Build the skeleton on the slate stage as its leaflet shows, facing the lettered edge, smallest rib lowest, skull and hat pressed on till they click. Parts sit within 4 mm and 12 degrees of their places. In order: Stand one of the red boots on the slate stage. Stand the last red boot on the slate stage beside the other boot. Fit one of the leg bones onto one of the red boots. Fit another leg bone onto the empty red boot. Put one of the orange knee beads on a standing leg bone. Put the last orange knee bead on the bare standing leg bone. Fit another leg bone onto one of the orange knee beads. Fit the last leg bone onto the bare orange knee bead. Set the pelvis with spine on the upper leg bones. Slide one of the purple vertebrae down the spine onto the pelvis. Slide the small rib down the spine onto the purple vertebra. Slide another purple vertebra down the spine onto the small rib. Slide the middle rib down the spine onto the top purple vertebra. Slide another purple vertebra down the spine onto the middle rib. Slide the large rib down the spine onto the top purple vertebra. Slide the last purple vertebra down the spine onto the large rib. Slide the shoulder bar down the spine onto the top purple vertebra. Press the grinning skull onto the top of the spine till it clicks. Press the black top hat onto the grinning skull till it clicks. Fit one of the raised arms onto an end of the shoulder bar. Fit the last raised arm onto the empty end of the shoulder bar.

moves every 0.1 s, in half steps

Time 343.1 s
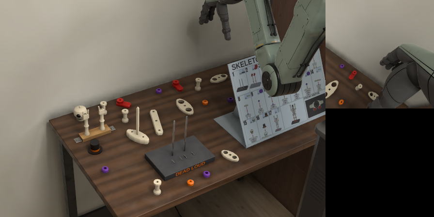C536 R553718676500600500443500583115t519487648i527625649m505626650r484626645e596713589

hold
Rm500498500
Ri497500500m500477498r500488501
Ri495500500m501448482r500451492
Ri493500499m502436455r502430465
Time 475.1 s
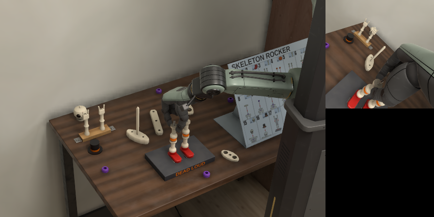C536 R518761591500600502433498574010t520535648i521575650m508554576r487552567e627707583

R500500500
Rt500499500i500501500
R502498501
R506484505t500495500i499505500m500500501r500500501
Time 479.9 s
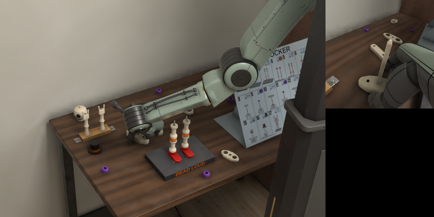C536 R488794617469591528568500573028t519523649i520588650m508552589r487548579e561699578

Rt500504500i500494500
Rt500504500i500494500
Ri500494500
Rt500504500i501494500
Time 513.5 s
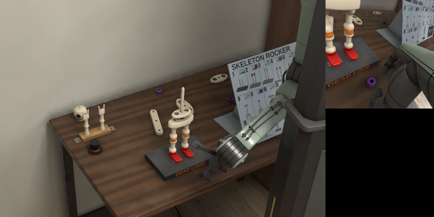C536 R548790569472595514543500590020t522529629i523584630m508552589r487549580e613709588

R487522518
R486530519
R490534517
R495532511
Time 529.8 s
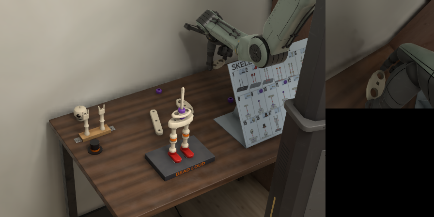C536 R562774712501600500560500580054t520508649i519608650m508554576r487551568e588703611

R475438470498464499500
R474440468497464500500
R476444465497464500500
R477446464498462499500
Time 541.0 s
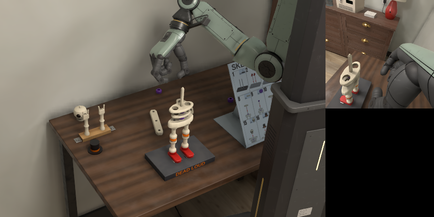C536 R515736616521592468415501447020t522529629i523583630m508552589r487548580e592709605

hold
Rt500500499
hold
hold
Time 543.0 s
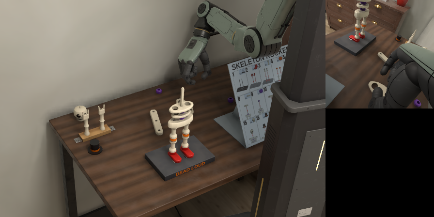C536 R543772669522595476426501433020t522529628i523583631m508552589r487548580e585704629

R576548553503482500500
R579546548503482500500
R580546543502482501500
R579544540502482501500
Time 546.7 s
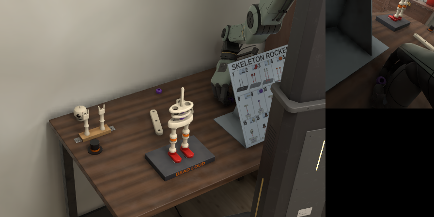C536 R575800679525595482442500419008t523536628i524573630m508552584r487549575e589695650

R496470499t500501500i500497500m500500496r500500497
R479466502500504500500r500501498
R459466502499508502500i500497499
R434460499499514502500t500501499r500501499
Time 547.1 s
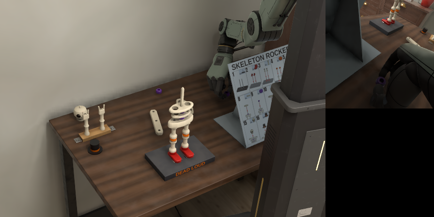C536 R571793679524595481439499420008t523536629i524574631m508552581r487549572e589698645

R419450493499516502500t500502499i501496498m500501499r500501498
R415444485498516503500m500501498
R416440476498518503500t500503499i501495498m500501497r500501498
R420440467498518503500m500501497r500501498
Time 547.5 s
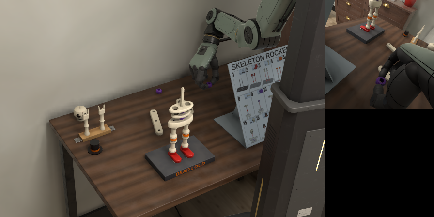C536 R550780675520595478429498430008t523536629i524573631m508554578r487551570e586701637

R425438460498516506500m500500497r500501498
R430436454498514506500t500503498m500500498
R434436447498514503500
R440436439498514503500
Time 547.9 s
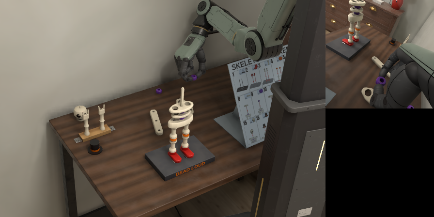C536 R536767666516596476423497437008t523536628i524573631m508554576r487551568e586705626

R447436434498512503500
R455436430498510503500
R460436426496508502500
R464438420497508500500
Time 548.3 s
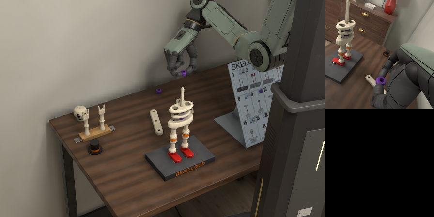C536 R524751648512596474418496443008t523536628i524573631m508554576r487551568e589707616

R468440418497508500500
R478440415497506500500
R483440411497504500500
R487444409498504499500
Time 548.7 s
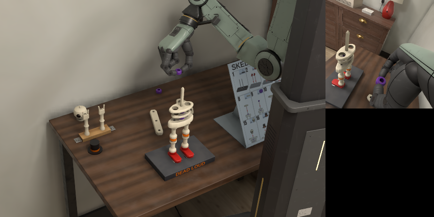C536 R520738629512596474416496447008t523536628i524573631m508554576r487551568e593709606

R493446408
R498448407498502499500
R504452406497500498500
R512458409498500496500
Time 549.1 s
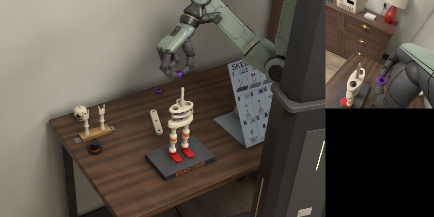C536 R520727608514596475415498447008t523536628i524573631m508554576r487551568e599709600

R514464416498500496500
R515478432497498498500
R513494452497498498500
R509508474
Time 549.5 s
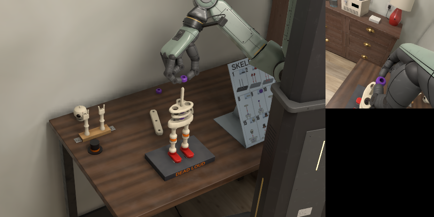C536 R523723595516595475415500447008t523536628i524573631m508554576r487551568e605709597

R504518491t499502499i500496498r500500499
R501514498t499500500i500498499m500500502r500500501
Rm500499503r500499502
R500500500m500499504r500499504
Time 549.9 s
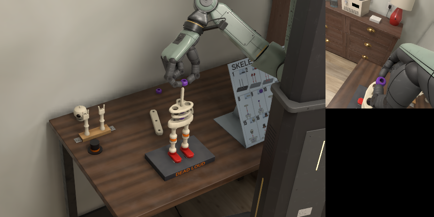C536 R523726595516595474415500447009t522536629i524574631m508553578r487551570e607709596

Rm500499503r500499503
R500500500
R498502499
R497504498501500498500
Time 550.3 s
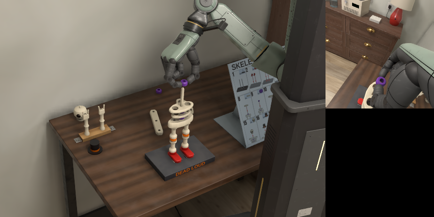C536 R523726594517595474415500447008t522536629i524574631m508552581r487550572e607709596

R497504498m500500501r500500501
R498504499501500498500
R498506499
R501508498
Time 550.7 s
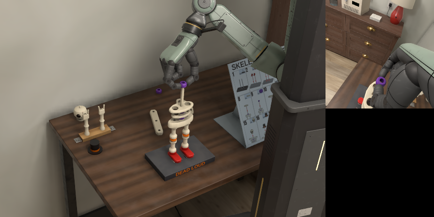C536 R523727594518595475415501447008t522536629i524574631m508552581r487550573e607709596

R501508498
R500508500
R500508500
R500508500
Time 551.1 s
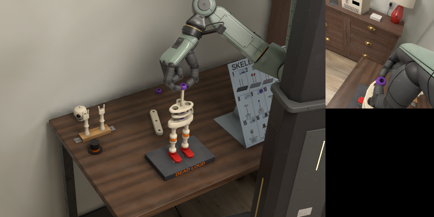C536 R523729594518595474415501447008t522536629i524574631m508552581r487550573e608709596

R500508500
R500508500
hold
hold
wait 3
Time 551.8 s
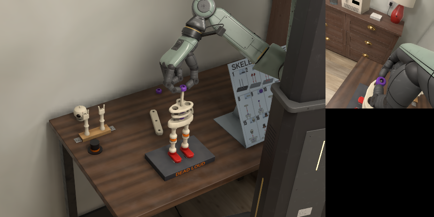C536 R523730594518595474415501447008t522536629i524574631m508552581r487550573e608709595

R500520500
R500542500
R500552500
R500554500
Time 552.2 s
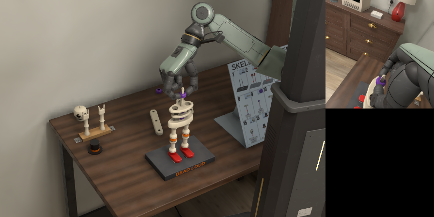C536 R523736594518595474416501447008t522536629i524574631m508552581r487550573e610709594

R500544500t500502499
R501530498i501496498m500501499r500500499
R500514500r500500498
Rt500501499i500498499r500500499
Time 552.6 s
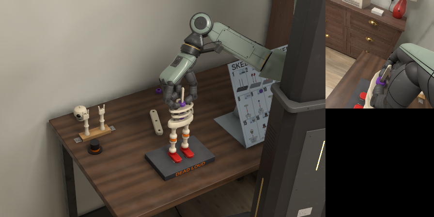C536 R523745594518595474416501446008t522536629i524573631m508553581r487550572e612708594

R500498500i500498499m500500501
Rr500500501
hold
R500502500t500501500i500499500m500500499
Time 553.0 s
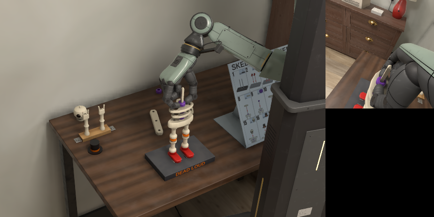C536 R523745594518595474415501447008t522536628i524574631m508553581r487550572e612708593

Rt500499500i500501500r500500499
hold
Rt500498500
Ri500501500
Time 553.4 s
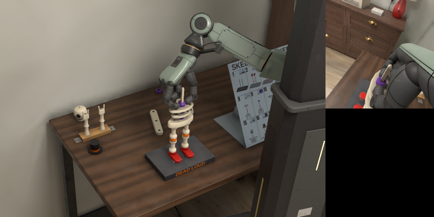C536 R523745594518595474415501447011t522534629i524575631m508553580r487550571e612708593

R499498502t500496501i499503500
R493488512t500494501i499508500m500500503r500499503
R487476521t500491500i499510499m500499506r500499505
R487476525t499490502i499511499m500500506r500499506
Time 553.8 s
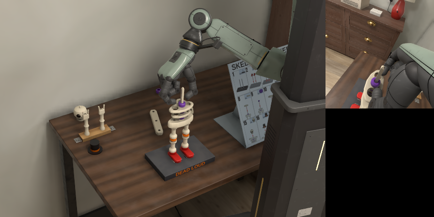C536 R521742597517595474415501447023t522526629i523584630m508552585r487549575e610709594

R487484528t497491506i498511505m500500505r500499505
R491498543498502499500m500500503
R491512563m500500502r500500502
R494524580498502499500t501500500
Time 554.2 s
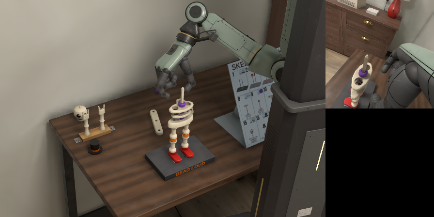C536 R519742608517595473415500448035t519519635i521594636m508553589r487548579e603709597

R493530591497504498500m500500501
R492534596497504498500
R493536594500502497500
R495538592500502497500
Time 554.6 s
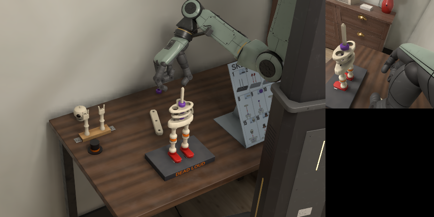C536 R518750629518593469413500450034t521520634i521594636m508553589r487549580e594709605

R496540594498504499500
R499542593498506499500
R501546590500506497500
R505550585500506497500
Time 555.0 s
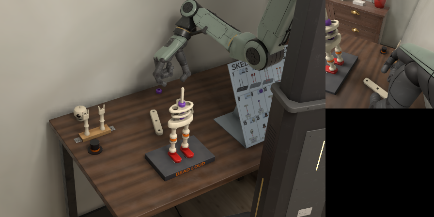C536 R518760649518592466411500454034t521520634i521594636m508553589r487549580e585707617

R512554583498508499500
R518560577500510500500
R525564570501510498500
R536570559501510498500
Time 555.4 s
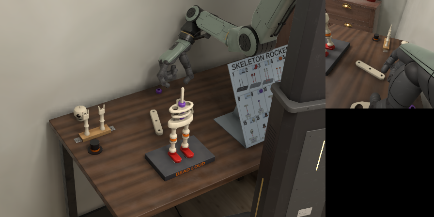C536 R522774665516591462408500460034t521520634i521594636m508553589r487549580e581703630

R542572548503510500500
R540564534503510500500
R532552521503508500500
R522540506503504500500
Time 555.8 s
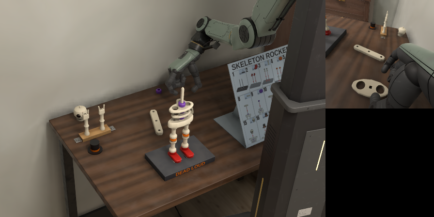C536 R530787672513591461406500467034t521520634i521594636m508553590r487549580e582700638

R513528499503502500500
hold
R501504498
R500500500500500500500
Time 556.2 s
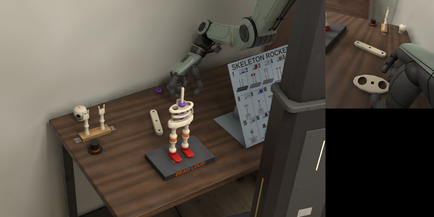C536 R531790671513591462406500467034t521520634i521594636m508553590r487549580e582700638

R500500500
hold
R500502497
R497508488
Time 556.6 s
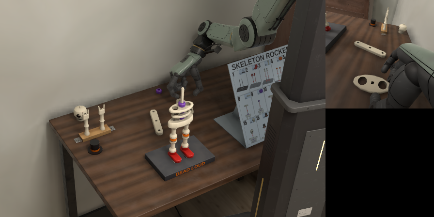C536 R531790671513591461406500467034t521520634i521594636m508553589r487549580e582700638

R495518479
R495526476
R496532482
R497530490500502500500
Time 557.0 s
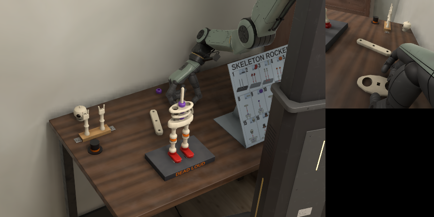C536 R530795667514591461406500467034t521520634i521594636m508553590r487549580e581700638

R498522496
R500512497
hold
hold
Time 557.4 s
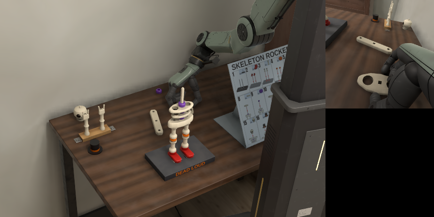C536 R530798666513591461405500468034t521520634i521594636m508553590r487549580e581699639

R501508498t500501497i500498497
R502516497t501505495i501495495
Ri501495495
Rt500504498i501495498
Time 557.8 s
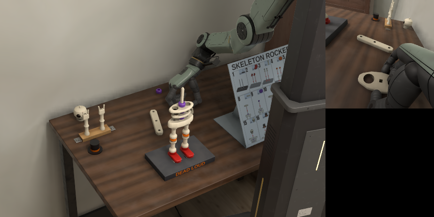C536 R530800666513591461405500468028t523524629i522589630m508553590r487549580e580699640

Rt499498502i500499500
Rt498500502i500498500m500500497r500500498
R501504498t498501502m500499496r500500496
Rt499503499i501496499
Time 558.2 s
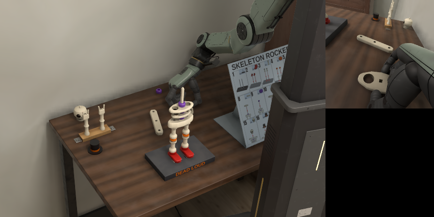C536 R530800666513591461405500468028t523524630i522589631m508552586r487549577e580699640

Rm500500496r500500496
Rm500500496r500500497
Rt499504498i500496499m500500496r500500497
Rt499504499m500500497r500501497
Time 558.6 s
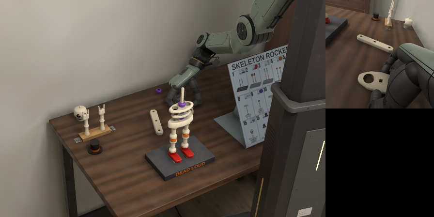C536 R530800666513591461405500468027t523524629i522588630m508552582r487549573e580699640

R500500500m500501497
R500488500
R496472502r500501499
R485460511500504500500
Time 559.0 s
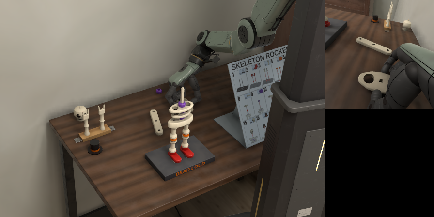C536 R529796666513591461405500468027t522524629i522588630m508553579r487550571e581700637

R469456519500510500500
R449446530500518497500
R435434532500522497500
R429426523500526497500
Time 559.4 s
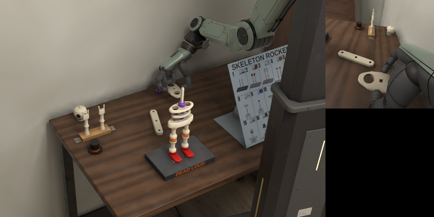C536 R517783673509591460402502482027t522524629i522588630m508553579r487551570e580701636

R430422508500528497500
R433420493500530500500
R438418480500532500500
R449422465500532500500
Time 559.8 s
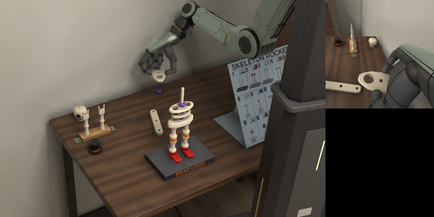C536 R504767671502591459400504503027t522524629i522588630m508553579r487551570e581704628

R457428457500530500500
R470434446498532499500
R480434436497532500500
R489438427499534502500
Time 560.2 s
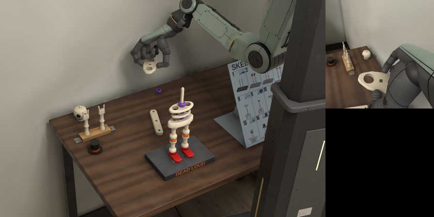C536 R496750658492591460405504530027t522524629i522588630m508553579r487551570e587708614

R497440419499536502500
R508444414499536502500
R515450412499536502500
R521456414499536502500
